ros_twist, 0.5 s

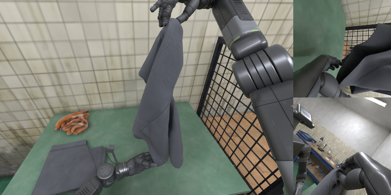R 463 -132 1470, -27 59 -76, -32 69 65, 0, tips 23 47 121, 20 62 125, 6 43 123, -12 49 122, -27 88 110. L 379 -108 963, -31 -89 34, -72 45 54, 92, tips 15 7 124, 21 -100 126, 4 -100 125, -12 -100 122, -28 -100 104. Base. Head -9 34. Camera 80 -14 1503, 82 -12 -57, -15 -99 0

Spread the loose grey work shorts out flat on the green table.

right_twist: {linear: {x: 0.000, y: 0.000, z: 0.000}, angular: {x: 0.00, y: 0.00, z: 0.00}}
right_gripper: {position: 0.000}
right_thumb: {thumb_x: 0.000, thumb_y: 0.000, thumb_z: 0.000}
right_index: {index_x: 0.000, index_y: 0.000, index_z: 0.000}
right_middle: {middle_x: 0.000, middle_y: 0.000, middle_z: 0.000}
right_ring: {ring_x: 0.000, ring_y: 0.000, ring_z: 0.000}
right_little: {little_x: 0.000, little_y: 0.000, little_z: 0.000}
left_twist: {linear: {x: -0.004, y: -0.007, z: 0.004}, angular: {x: 0.00, y: 0.00, z: 0.00}}
left_gripper: {position: 0.085}
left_thumb: {thumb_x: 0.000, thumb_y: -0.014, thumb_z: 0.000}
left_index: {index_x: 0.000, index_y: 0.009, index_z: 0.000}
left_middle: {middle_x: 0.000, middle_y: 0.010, middle_z: 0.000}
left_ring: {ring_x: 0.000, ring_y: 0.010, ring_z: 0.000}
left_little: {little_x: 0.000, little_y: -0.003, little_z: 0.000}
cmd_vel: {linear: {x: 0.000, y: 0.000}, angular: {z: 0.000}}
head: {pan: 0.00, tilt: 0.00}
